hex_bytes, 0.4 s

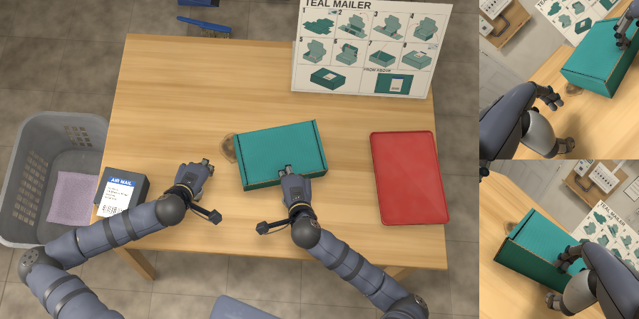R 117 1311 474, -4 93 36, -9 -36 93, 48, tips 15 18 124, 24 80 125, 6 82 125, -10 41 60, -22 40 55. L -107 1268 469, 6 98 17, -32 18 -93, 54, tips 15 -12 124, 24 -81 125, 7 -81 125, -10 -40 66, -22 -39 60. Base. Camera 2124, -1 92 39, 100 1 0

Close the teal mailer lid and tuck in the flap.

8A66207527FB7989348F58008008008037F17F98018047F88008008008008008008008008008008008006F3800800800800800800800800800800800800800800800800800800
